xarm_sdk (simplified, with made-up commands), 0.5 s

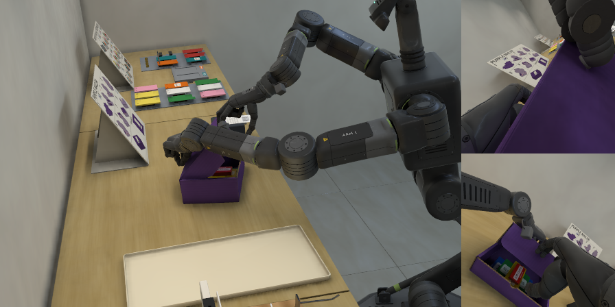R 556 -15 977, 28 3 -96, 95 11 28, 64, tips 15 9 124, 24 89 126, 7 87 125, -10 40 66, -21 39 59. L 727 -15 878, 15 -32 -93, -57 74 -35, 0, tips 14 -48 123, 24 -54 125, 6 -53 126, -10 -42 57, -22 -42 52. Base. Camera 381 1759 1643, 10 -92 -38, -99 -8 -8
right.set_servo_cartesian([556.4, -14.5, 976.7, 163.6, 0.0, 96.6])
right.set_gripper_position(571)
right.move_thumb(15.3, 8.6, 124.3)
right.move_index(24.2, 89.0, 125.6)
right.move_middle(6.6, 87.2, 125.0)
right.move_ring(-9.7, 40.1, 66.0)
right.move_little(-21.5, 39.3, 59.4)
left.set_servo_cartesian([726.8, -15.2, 878.4, -159.6, -4.3, -143.9])
left.set_gripper_position(0)
left.move_thumb(13.8, -48.2, 122.8)
left.move_index(24.1, -53.7, 125.1)
left.move_middle(6.0, -53.0, 126.3)
left.move_ring(-9.7, -42.5, 56.8)
left.move_little(-21.7, -41.6, 51.6)
base.move(0.0, 0.0, 0.0)

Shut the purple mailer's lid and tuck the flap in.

right.set_servo_cartesian([559.6, -13.6, 968.0, 165.4, 0.3, 97.1])
right.set_gripper_position(601)
right.move_thumb(15.3, 9.6, 123.6)
right.move_index(23.6, 87.1, 125.1)
right.move_middle(8.5, 94.6, 127.3)
right.move_ring(-9.7, 40.1, 65.6)
right.move_little(-20.8, 39.2, 58.6)
left.set_servo_cartesian([741.6, -14.1, 889.7, -159.8, -4.7, -144.2])
left.move_thumb(16.5, -55.1, 120.1)
left.move_index(22.4, -48.0, 123.1)
left.move_middle(5.4, -43.9, 122.1)
left.move_ring(-10.7, -43.0, 56.3)
left.move_little(-21.6, -41.5, 50.8)
